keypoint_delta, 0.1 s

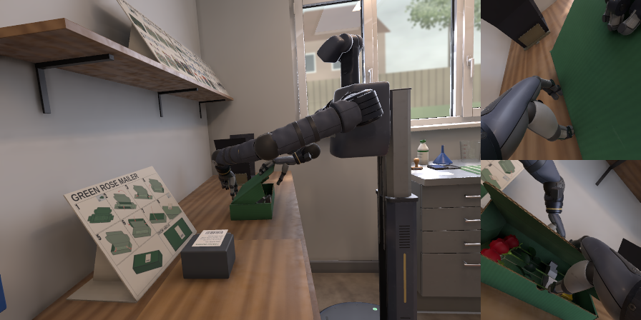R 128 263 1295, -50 86 7, -85 -50 13, 78, tips 13 13 127, 21 107 124, 4 107 125, -12 106 122, -28 103 103. L -56 328 1305, 10 99 -1, -7 -1 -100, 63, tips 14 -10 125, 23 -89 126, 6 -87 125, -10 -40 60, -21 -40 54. Base. Camera 393, -1 13 99, 100 8 0

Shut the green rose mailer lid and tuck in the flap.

R501501500508505499487491501t502480497i500499500m500499500r500500500l500501499 L500500500499500495501500504t501505500i501501500m500497500r500500504l500501503
